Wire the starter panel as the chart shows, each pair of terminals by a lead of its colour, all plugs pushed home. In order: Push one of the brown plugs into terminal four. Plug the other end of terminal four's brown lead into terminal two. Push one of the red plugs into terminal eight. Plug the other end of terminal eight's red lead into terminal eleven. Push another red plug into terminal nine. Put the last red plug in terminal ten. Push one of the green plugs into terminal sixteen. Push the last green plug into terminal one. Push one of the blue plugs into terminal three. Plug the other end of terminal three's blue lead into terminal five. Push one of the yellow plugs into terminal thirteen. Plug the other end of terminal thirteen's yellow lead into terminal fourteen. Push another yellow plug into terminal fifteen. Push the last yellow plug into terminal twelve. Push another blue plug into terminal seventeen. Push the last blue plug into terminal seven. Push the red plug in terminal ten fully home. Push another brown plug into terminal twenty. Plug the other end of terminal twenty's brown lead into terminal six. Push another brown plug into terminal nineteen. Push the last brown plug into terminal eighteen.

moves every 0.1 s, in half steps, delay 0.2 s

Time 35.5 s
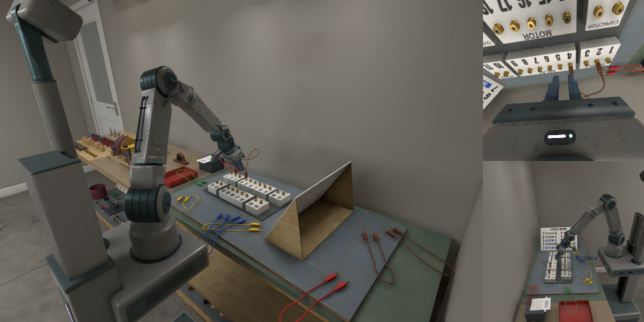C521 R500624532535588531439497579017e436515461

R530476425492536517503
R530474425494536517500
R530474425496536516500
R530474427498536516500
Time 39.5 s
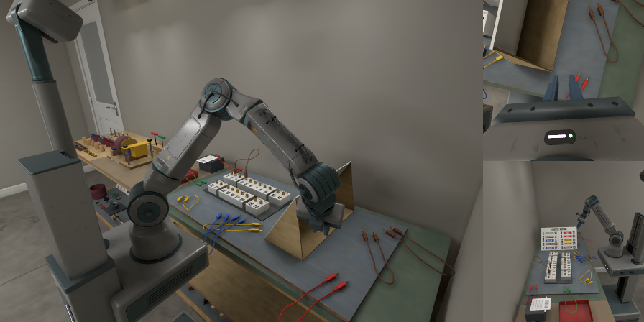C521 R558620396525586544585501448020e492529428

R521566472504538491500e530530495
R519564472504538493500
R521560472504536493500
R516548477504528493500
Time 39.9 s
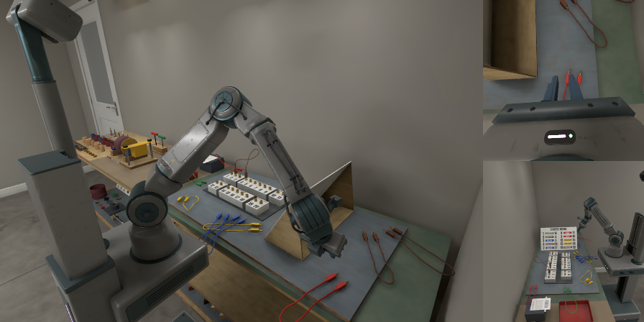C521 R563634390541583538568500426020e498535427

R510534484503520495500
R506522491501512496500
R506514493500508498500
R503508497500506500500
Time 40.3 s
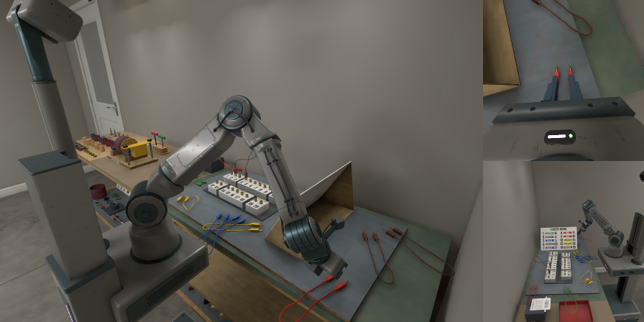C521 R566644386551580532552500415020e502539425

R502504499
hold
hold
hold
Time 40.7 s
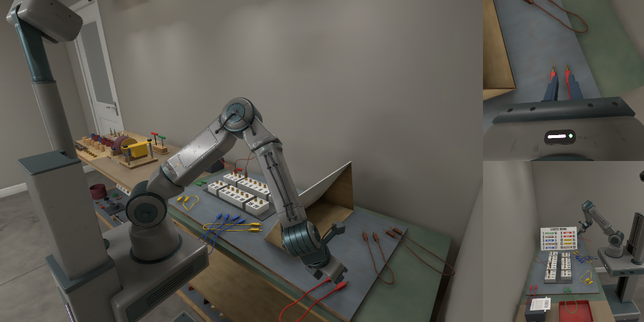C521 R566646385553579530549500413020e503540425

R500500500
R500502500500502498500
hold
R500500500500500500500
hold
